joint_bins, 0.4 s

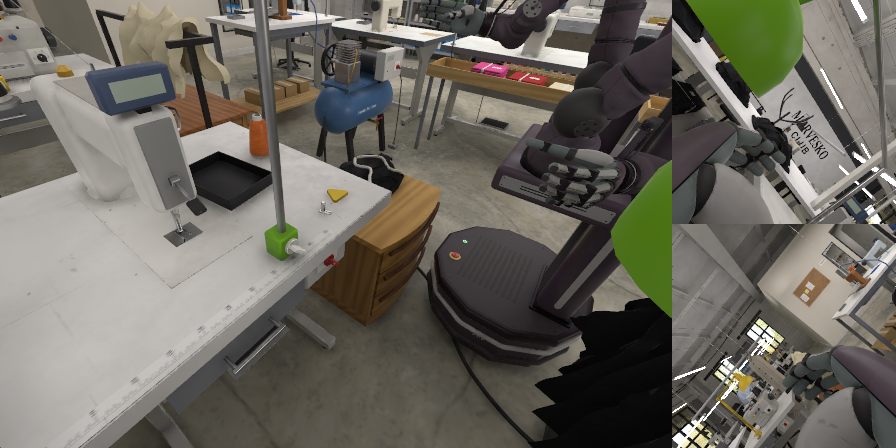R joints -47 10 1 133 33 -57 49, 520 96 1111, 55 83 5, 83 -55 11, 114, tips 15 -24 137, 21 109 141, 4 109 141, -13 110 136, -28 111 118. L joints 26 -36 -99 146 103 75 -85, 86 552 970, 91 39 13, 40 -91 -9, 114, tips 15 24 137, 21 -109 141, 4 -109 141, -13 -110 136, -28 -111 118. Torso joints 380. Camera 77 1134 1196, 45 -62 -64, -78 -62 4

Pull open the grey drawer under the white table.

126 126 126 127 130 131 126 255 128 128 128 128 128 128 128 128 128 128 128 128 128 128 128 134 130 134 128 129 128 131 255 128 128 128 128 128 128 128 128 128 128 128 128 128 128 128 123
